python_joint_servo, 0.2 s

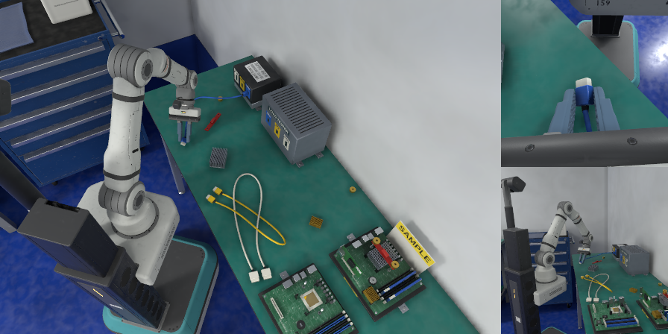R joints 5 28 115 -8 75 -8, 398 -63 31, -61 -8 -79, -13 99 0, 21. Torso joints 424. Base. Camera -368 -507 1142, 53 12 -84, 25 -97 2
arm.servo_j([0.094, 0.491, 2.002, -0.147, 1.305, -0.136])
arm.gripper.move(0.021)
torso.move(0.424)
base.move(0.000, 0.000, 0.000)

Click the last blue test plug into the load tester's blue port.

arm.servo_j([0.077, 0.331, 2.038, -0.190, 1.287, -0.191])
arm.gripper.move(0.000)
